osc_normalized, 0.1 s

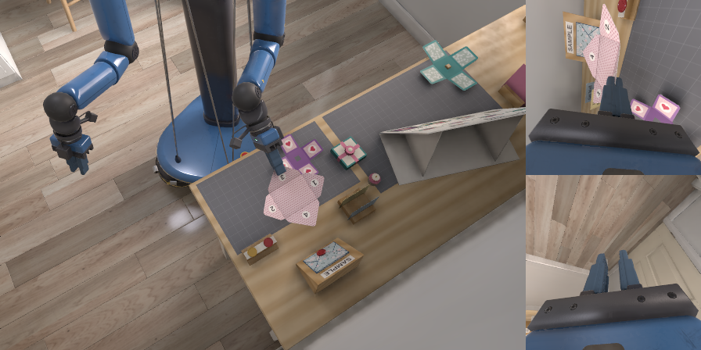R 491 -274 82, 34 -5 -94, 14 99 0, 21. L 439 308 140, 59 50 -63, -48 -41 -77, 0. Base. Camera 907 300 1181, -39 -3 -92, -13 99 2

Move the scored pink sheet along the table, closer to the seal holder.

[0.000, 0.000, 0.000, 0.000, 0.000, 0.000, 0.55, -0.016, -0.150, -0.060, 0.007, -0.006, -0.003, 0.99, 0.000, 0.000, 0.000]
